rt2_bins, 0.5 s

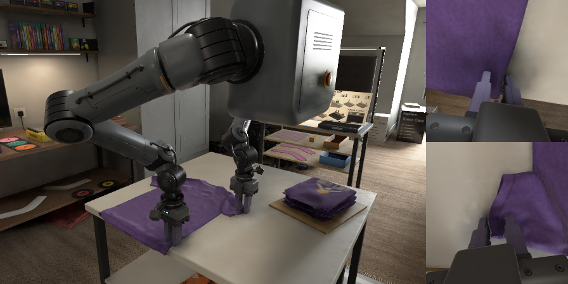R 191 -155 15, 1 0 -100, 100 1 1, 25. L 261 147 14, 0 0 -100, -100 0 0, 21. Base. Camera -319 726 577, 57 -77 -29, -80 -60 1

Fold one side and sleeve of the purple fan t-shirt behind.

0 133 128 128 127 128 128 224 132 128 128 129 127 128 230 128 128 128
